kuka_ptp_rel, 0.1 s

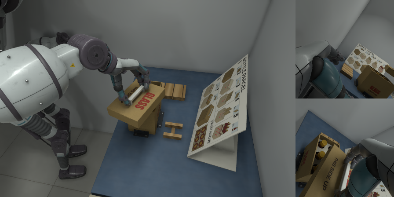R joints 84 89 -72 124 79 -50 -12, 566 -420 272, 21 -22 -95, 71 71 -1, 80, tips 21 10 153, 30 113 155, 5 107 154. L joints -19 5 0 138 66 -38 11, 407 46 144, 29 -91 -28, -94 -23 -24, 119, tips 21 13 152, 30 -130 154, 6 -130 154. Torso joints 539. Camera 528 -943 776, 11 69 -72, 98 -20 -3

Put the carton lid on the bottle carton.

R: PTP_REL {A1 -0.31, A2 -1.82, A3 0.27, A4 -0.86, A5 2.17, A6 0.42, A7 -4.02}
R: GRIP(65.3)
